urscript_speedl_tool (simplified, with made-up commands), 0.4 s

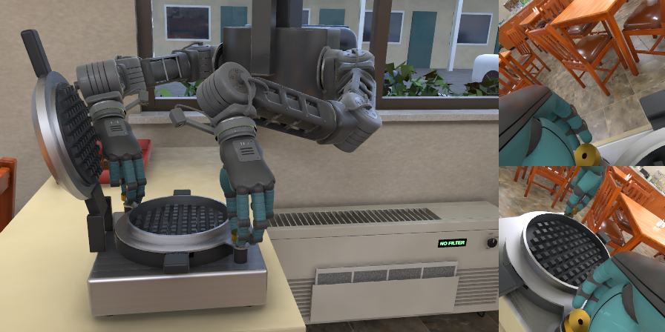R -215 294 771, 0 100 -1, 50 -1 -87, 30, tips 15 24 125, 24 69 125, 7 69 125, -10 40 66. L -7 292 614, 1 100 0, -40 0 92, 30, tips 15 -24 124, 24 -69 126, 6 -69 125, -10 -40 66. Base. Camera 1261, 1 29 96, 100 -2 0

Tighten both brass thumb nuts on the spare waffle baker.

right: speedl(in_tool([0.001, 0.000, -0.002, 0.00, 0.00, 0.02]), a=5)
right: rq_move(202)
right: set_thumb([0.000, 0.014, 0.000])
right: set_index([0.000, -0.010, 0.000])
right: set_middle([-0.003, -0.011, 0.000])
right: set_ring([0.000, 0.000, 0.000])
left: speedl(in_tool([0.002, 0.000, 0.000, 0.00, 0.00, 0.02]), a=5)
left: rq_move(204)
left: set_thumb([0.000, -0.012, 0.000])
left: set_index([-0.002, 0.017, -0.003])
left: set_middle([0.000, 0.013, 0.000])
left: set_ring([0.000, 0.000, 0.000])
set_base([0.000, 0.000, 0.000])
